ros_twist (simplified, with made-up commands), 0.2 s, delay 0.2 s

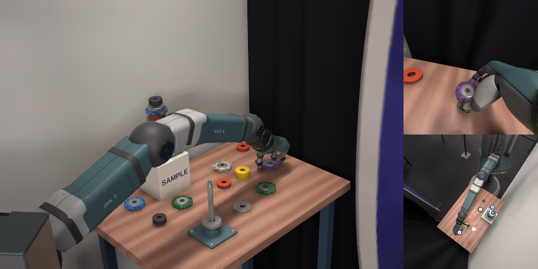R 753 -424 15, 34 19 -92, 48 -87 0, 35, tips 16 12 124, 16 80 125, 6 44 65. Base. Camera -677 -455 847, 88 14 -46, 13 -99 -6

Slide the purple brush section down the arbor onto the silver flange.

twist: {linear: {x: -0.001, y: -0.002, z: 0.006}, angular: {x: -0.14, y: 0.22, z: 0.29}}
gripper: {position: 0.020}
thumb: {thumb_x: 0.000, thumb_y: 0.000, thumb_z: 0.000}
index: {index_x: 0.000, index_y: 0.000, index_z: 0.000}
middle: {middle_x: 0.000, middle_y: 0.005, middle_z: -0.008}
cmd_vel: {linear: {x: 0.000, y: 0.000}, angular: {z: 0.00}}
